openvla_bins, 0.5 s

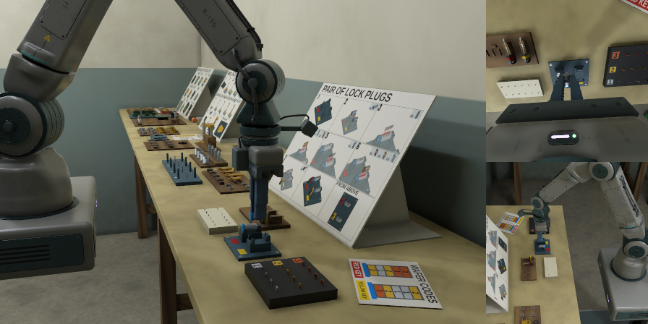R 27 85 843, -1 97 22, 28 22 -93, 11. Camera 331, 0 -98 -22

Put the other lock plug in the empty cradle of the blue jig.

128 143 113 128 128 128 0
